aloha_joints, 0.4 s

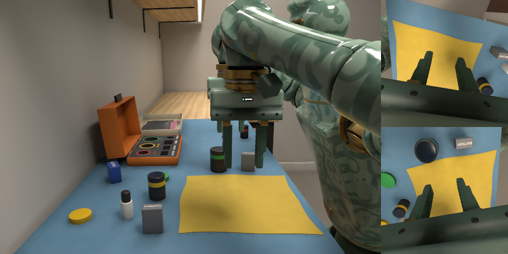R joints 144 -3 -86 89 -98 113 -37, 451 94 915, 0 1 -100, -100 -6 0, 42. L joints 153 72 -94 126 -115 139 -82, 437 316 913, 1 2 -100, 100 6 1, 41. Torso joints 70. Base. Camera 478 776 1087, 10 -96 -24, -99 -10 -3
[2.671, 1.251, -1.644, 2.194, -2.015, 2.434, -1.431, 0.37, 2.521, -0.055, -1.502, 1.546, -1.713, 1.968, -0.644, 0.38, 0.070, 0.000, 0.000, 0.000]

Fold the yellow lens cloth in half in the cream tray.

[2.615, 1.281, -1.637, 2.248, -2.010, 2.370, -1.375, 0.37, 2.471, -0.051, -1.515, 1.605, -1.736, 1.921, -0.578, 0.34, 0.070, 0.000, 0.000, 0.000]
